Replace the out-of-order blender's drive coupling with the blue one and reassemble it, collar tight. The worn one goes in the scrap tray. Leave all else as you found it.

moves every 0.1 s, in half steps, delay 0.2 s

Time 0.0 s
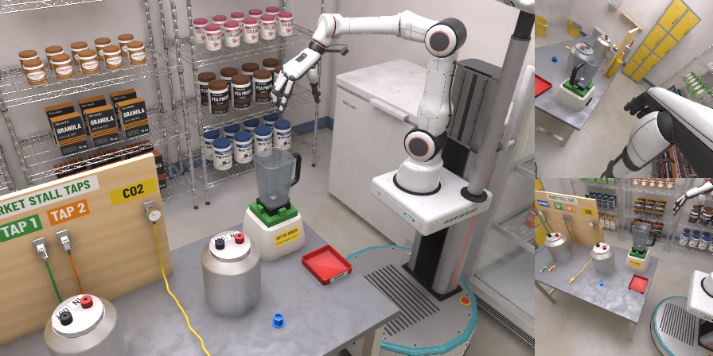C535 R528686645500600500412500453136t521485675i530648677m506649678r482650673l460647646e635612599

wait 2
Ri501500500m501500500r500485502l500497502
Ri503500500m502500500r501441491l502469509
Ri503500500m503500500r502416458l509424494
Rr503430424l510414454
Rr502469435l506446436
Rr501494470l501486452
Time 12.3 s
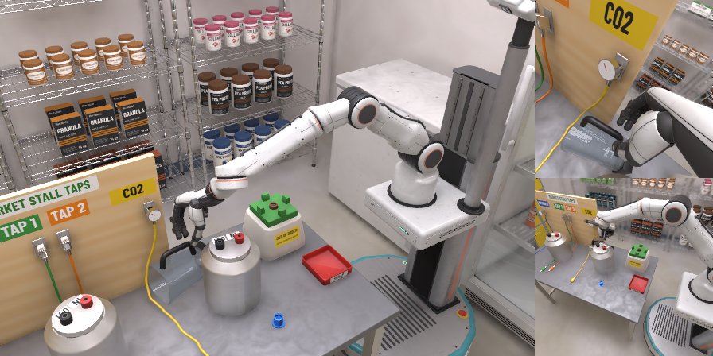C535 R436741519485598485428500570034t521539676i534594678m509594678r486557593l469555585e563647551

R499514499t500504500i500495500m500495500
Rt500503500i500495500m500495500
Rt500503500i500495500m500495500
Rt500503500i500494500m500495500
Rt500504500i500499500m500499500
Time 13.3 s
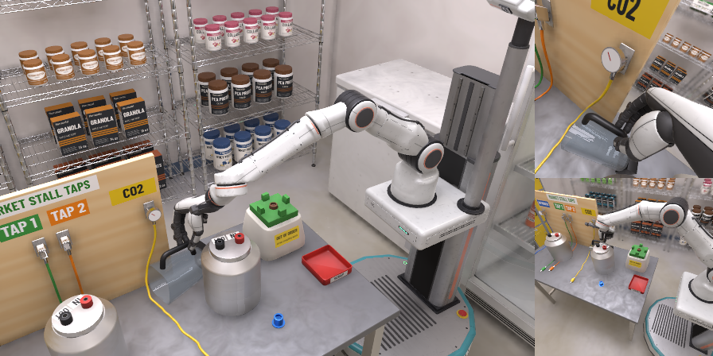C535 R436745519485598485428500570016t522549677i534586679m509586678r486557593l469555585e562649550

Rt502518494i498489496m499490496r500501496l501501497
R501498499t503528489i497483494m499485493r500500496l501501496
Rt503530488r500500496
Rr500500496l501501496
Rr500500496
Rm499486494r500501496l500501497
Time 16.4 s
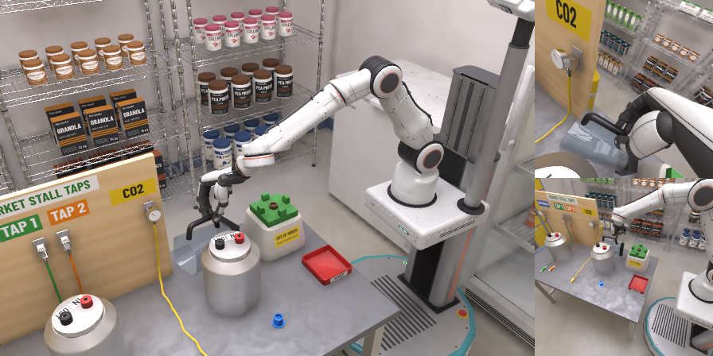C535 R455731539485598484428500570012t521552676i534584678m508585678r485560579l469560572e580627563

R505450528
R502442526
R501430521
R504420516
R505412509
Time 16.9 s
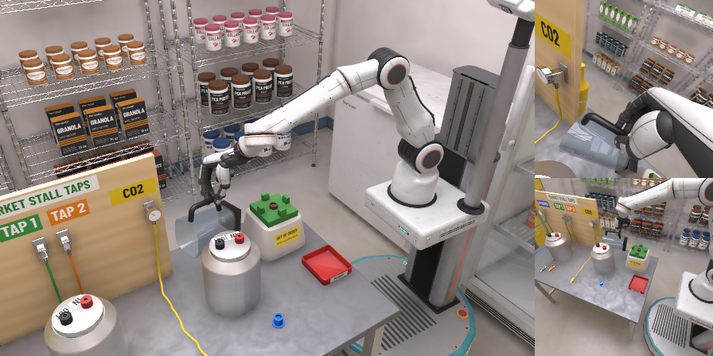C535 R456717546485598484428500570012t521552676i534584678m508585678r485560579l469560572e586623567

R507406504
R508404500500498500500
R517404495500492500500
R526410486500484500500
R540422476500476500500
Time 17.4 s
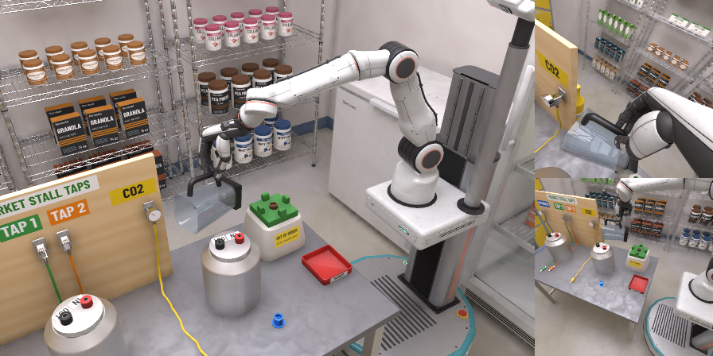C535 R458693546485598484427500568012t521551676i534584678m508585678r485560579l469560572e593619570

R555438467500470500500
R565456458500466500500
R569474454500466500500
R568488455500466500500
R563492459500466500500
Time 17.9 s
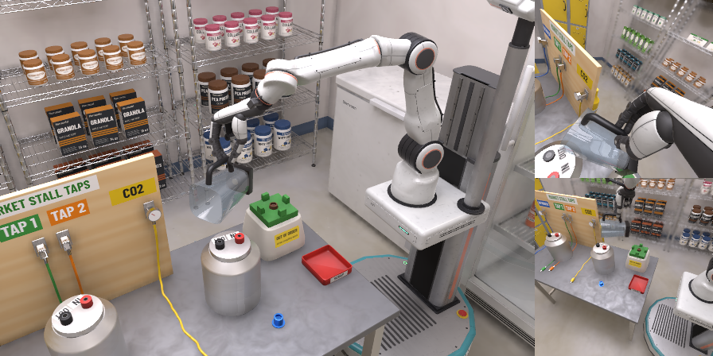C535 R472679536490598481411499545012t521552676i534584678m508585678r485560579l469560572e608614574

R560494459500466500500
R559496460499466499500
R559496460499464499500
R558496462497464500500
R556496460497466500500
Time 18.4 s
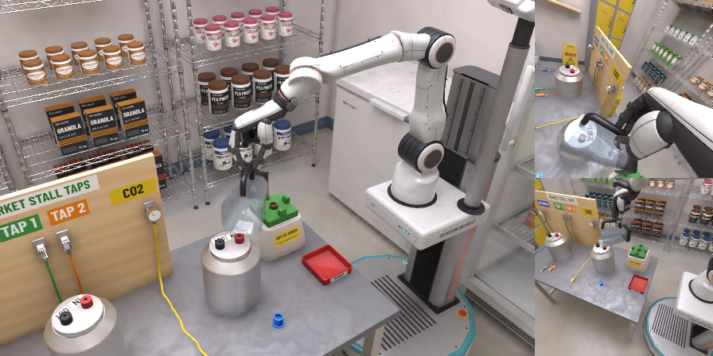C535 R489679524496598480401498513012t521552676i534584678m508585678r485560579l469560572e621612578

R556498460499466499500
R558498459500464500500
R558500459500464500500
R559508460499466499500
R558518459499466499500
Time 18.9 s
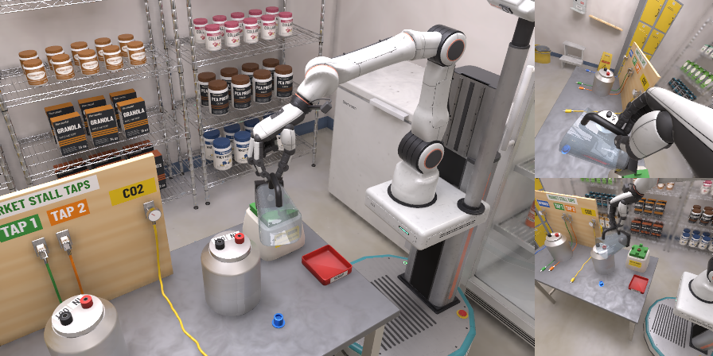C535 R505679512501598480402497480012t521552676i534584678m508585678r485560579l469560572e628612582

R555530459499466499500
R550544460499466499500
R543562464499466499500
R533576468499468499500
R522584476497472500500
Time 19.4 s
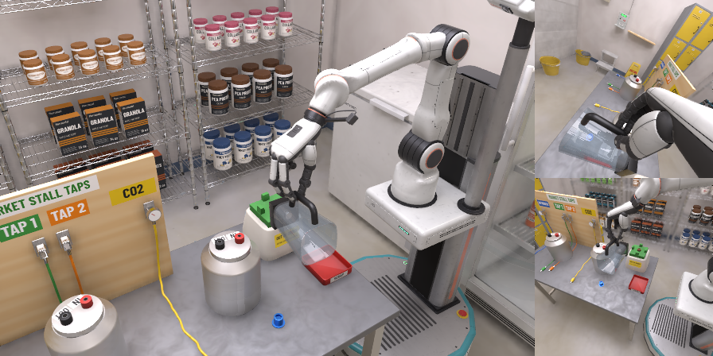C535 R519690501508598482414498450012t521552676i534584678m508585678r485560579l469560572e630612583

R513588485497478500500
R507590490499488499500
R506590492499496499500
R507590490
R506590492
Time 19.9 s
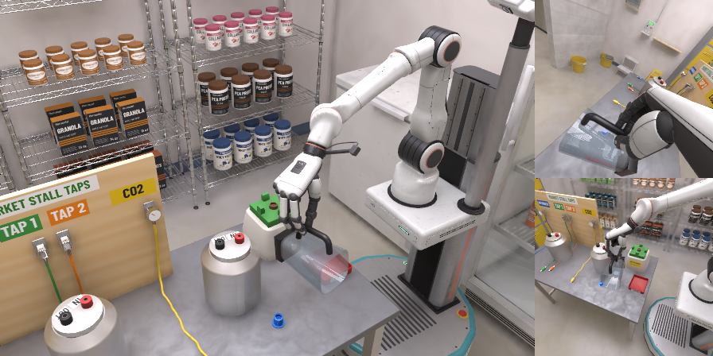C535 R523715496511598484424498435012t521552676i534584678m508585678r485560579l469560572e621612578

R504586493
R504576496
R503558500
R501544501
R501534501
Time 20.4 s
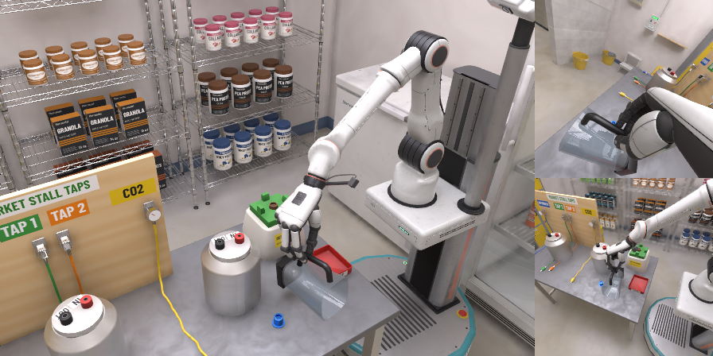C535 R524737494511598483424498435011t521552676i534584678m508585678r485560579l469560572e611614572

R501528501
R500520503
R501516504
R501506504
hold
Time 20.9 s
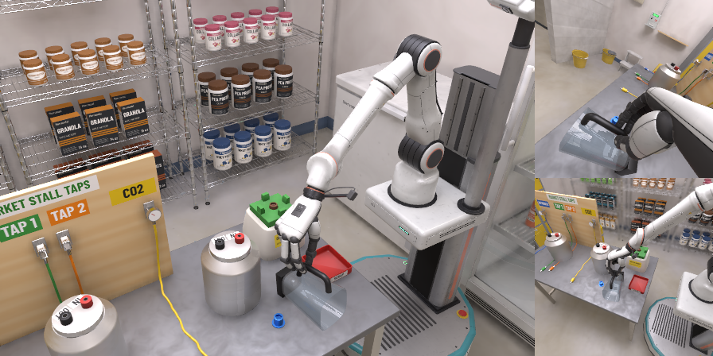C535 R524745494511598483424498435011t521551676i534584678m508585678r485560579l469560572e606615569

hold
Rt504527490r500501500
R501500501t502513496i499493498m500493497
Rt500499500i500501500m500500501r500500499
R501500501m500501500r500499500
Rt500499500i500502500m500502500
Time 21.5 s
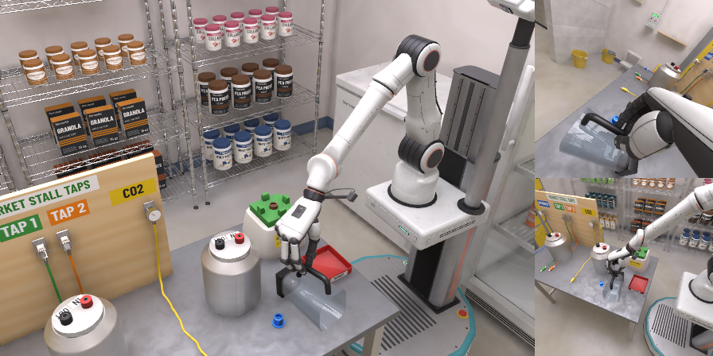C535 R524745494511598483424497436013t521550676i534585678m508585678r486561579l469560572e606615569

Rt500499500i500502500m500502500
Rt500497500i500503500m500503500
Rt500489500i500508500m500509500r500499502l500499502
Rt501484500i500513500m500514500r500498508l501497508
Rt501482500i500517500m500517500r500498507l501498505
Rt500483500i500518500m500517500l501498508
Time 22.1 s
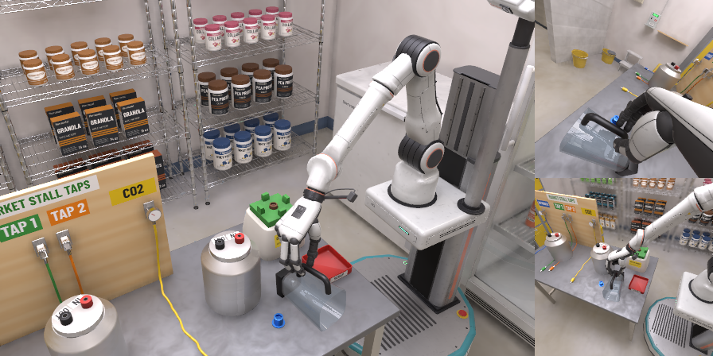C535 R524745494511598483424497436034t521539677i534594678m508595678r486558582l469558575e606615569

Rt500483500i500518500m500517500r500500503l501499506
Rt500482500i500517500m500517500r500500503
Rt500482500i500517500m500517500r500500503
Rt500482500i500517500m500517500r500500503
Rt500483500i499515500m500517500r500500503l500500501
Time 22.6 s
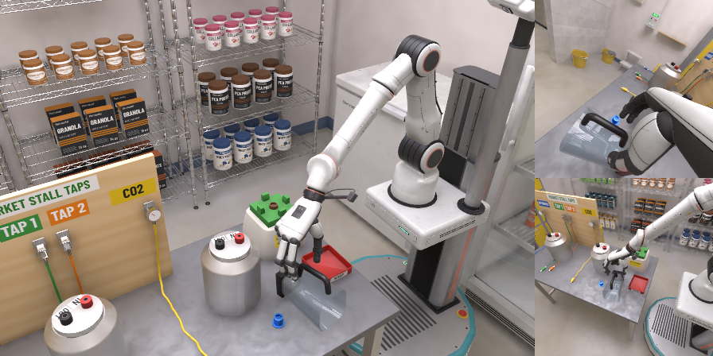C535 R524745494511598483424498436091t521511677i534623678m508623678r486557590l470556584e606615569

Rt500484500i500517500m500517500r500500503
Rt500485499i500514499m500515500
Rt500490498
hold
hold
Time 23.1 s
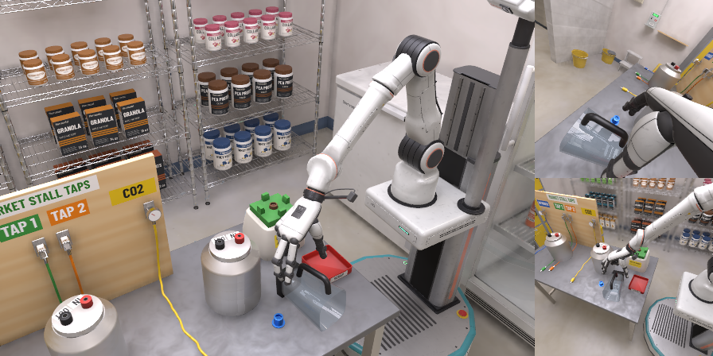C535 R524745494511598483424498436136t521485675i534648677m509648678r486557593l469556585e606615569

hold
hold
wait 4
R501490501
R501478501
R503470500504500504500
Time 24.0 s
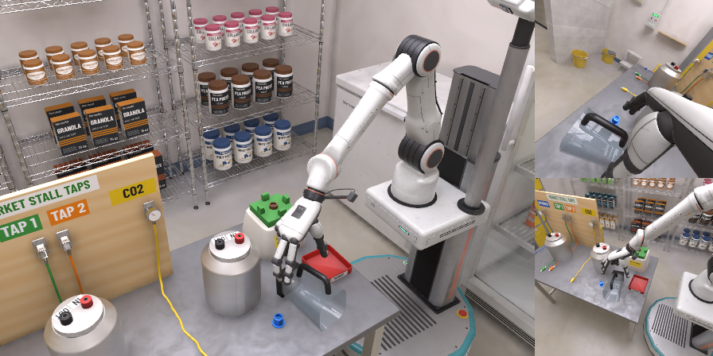C535 R524745494511598483424498436136t521484675i534648677m509649678r486557593l469556585e606615569

R504472499508500509500
R507476496511500509500
R507478493511500509500
R507482493511500509500
R507484493510500507500
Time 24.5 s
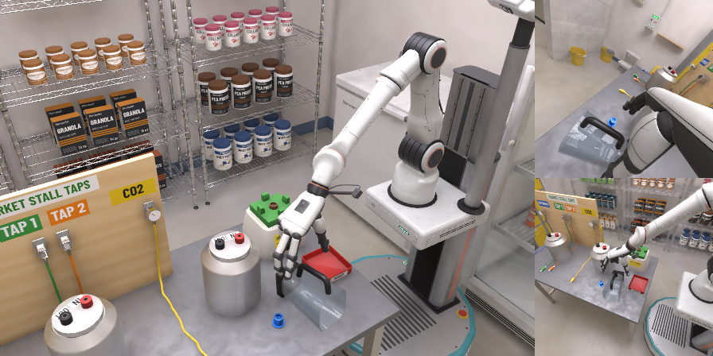C535 R525739493506599489424497436136t521484675i534648677m509649678r486557593l469556585e612614571

R509488492508500509500
R509490492508500509500
R512490492508498506500
R510492490508498506500
R512494489508500506500
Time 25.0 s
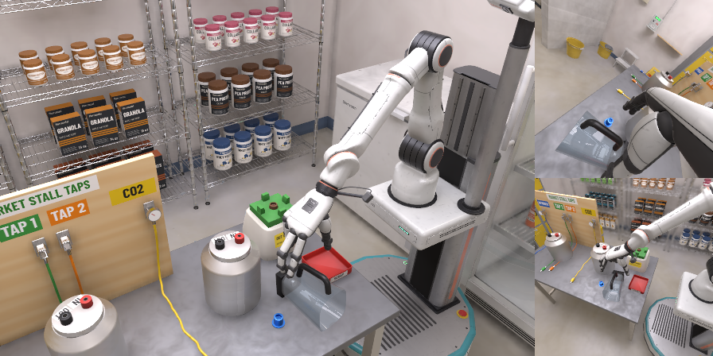C535 R527735491498600498424497435136t521484675i534648677m509649678r486557593l469556585e616613572

R513494488510500507500
R516494488511500509500
R517496483511500512500
R522496479514500514500
R525494474518500516500
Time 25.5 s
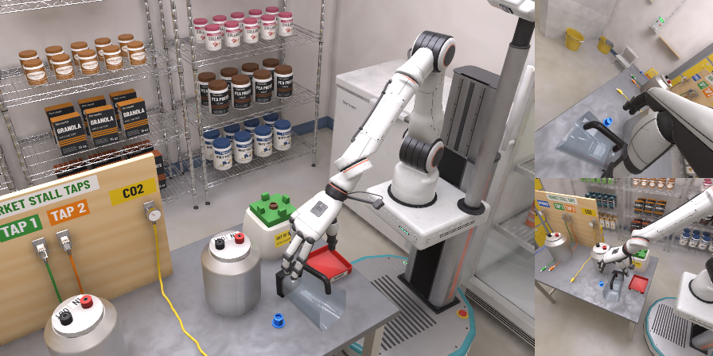C535 R530734488491599507424498435136t521484675i534648677m509649678r486557593l469556585e617613571

R526496472522500518500
R528500471522500518500
R529502470521500519500
R528506471521498519500
R529510470522498518500
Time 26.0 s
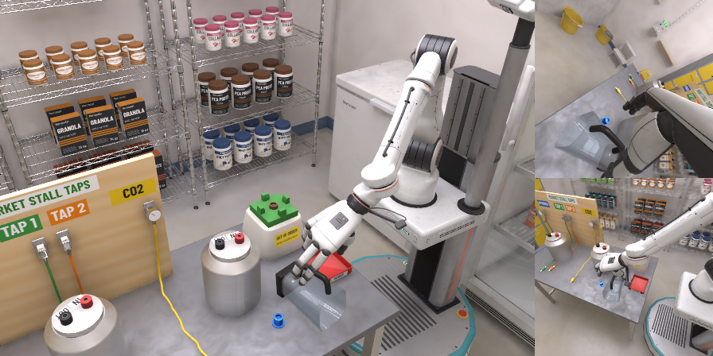C535 R536733481476594525424498435136t521484675i534648677m509649678r486557593l469556585e617614563

R528514471522500518500
R526518472521500519500
R526520475521500519500
R526520475522500518500
R525524477522500518500
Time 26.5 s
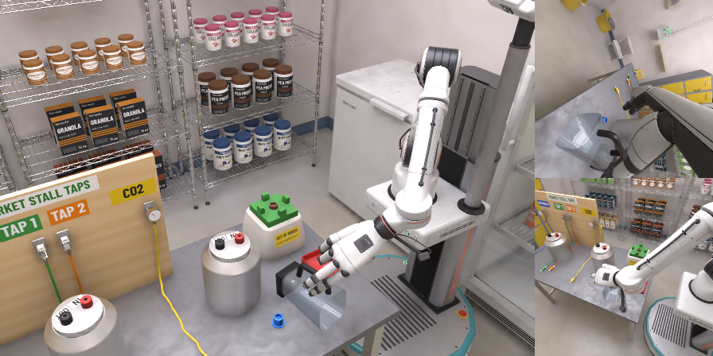C535 R543736473460581543424497434136t521484675i534648677m509649678r486557593l469556585e617619547

R523526478522498518500
R522530479521498516500
R519532482519500517500
R516534485521500519500
R514538486522500518500
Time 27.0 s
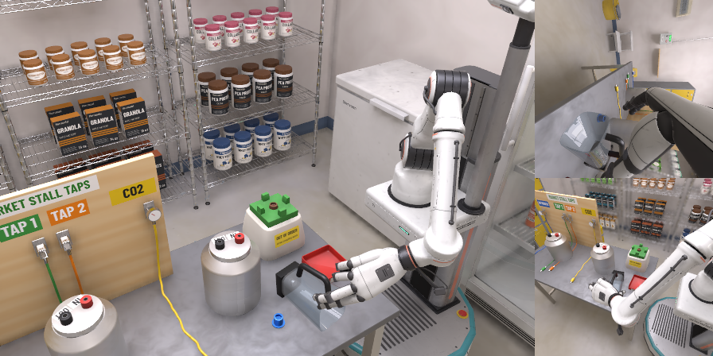C535 R548743467448563558425499434136t521484675i534648677m509649678r486557594l469556585e618630528

R512540489522500518500
R507540493521500519500
R504540499521498519500
R501542501522498518500
R500542503522500518500
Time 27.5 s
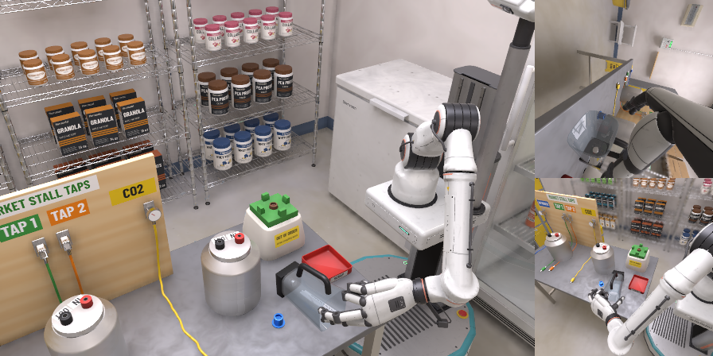C535 R551752464439540569425499434136t521484675i534648677m509649678r486557594l469556585e621646511

R498542504521500519500
R497540506519500517500
R497534506517498515500
R497526506514498512500
R498514504510500507500
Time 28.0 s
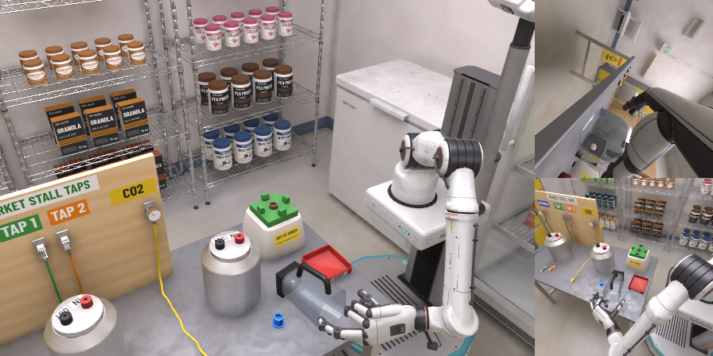C535 R550762465435515574425500434136t521484675i534648677m509649678r486557594l469556585e622665500

hold
R500500503
hold
hold
hold
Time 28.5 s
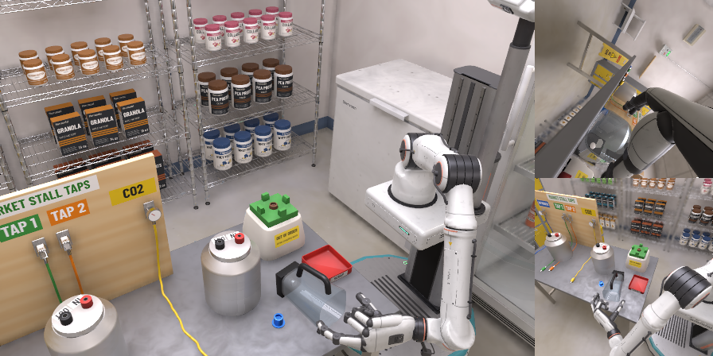C535 R550765465434508575425500434136t521484675i534648677m509649678r486557594l469556585e622669498

hold
R499496501
hold
hold
R500498503
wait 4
R494500511
R487500518
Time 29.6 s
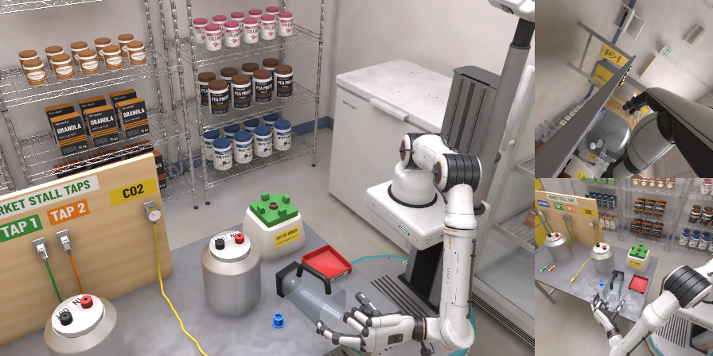C535 R550765465434508575425500434136t521484675i534648677m509649678r486557594l469556585e621669498

R481500524
R481500524t500508502i500495501m500497500
R481502524t500514502i500490501m500492500
R483500519t500516501i500487500m500488499
R491498511t500512500i500489500m500489500
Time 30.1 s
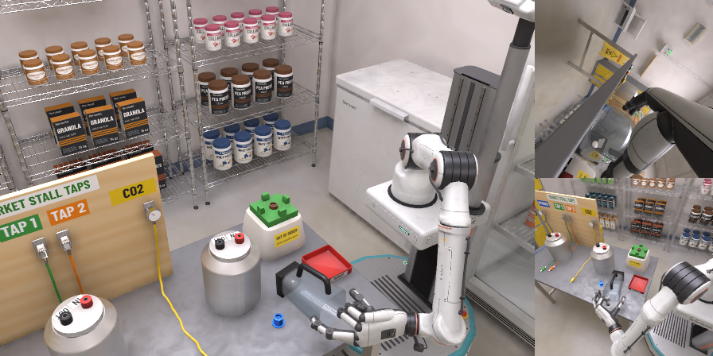C535 R545765471434508575425500434131t521491677i534642678m508646678r486557594l469556585e618667499

R498498504t500510500i500489500m500489500
Rt500501500i500501500m500488500
Rm501488500
Rt501509501i500496501m501500500l501500499
Rt501524501i499488501m500496500r500500497l501500497
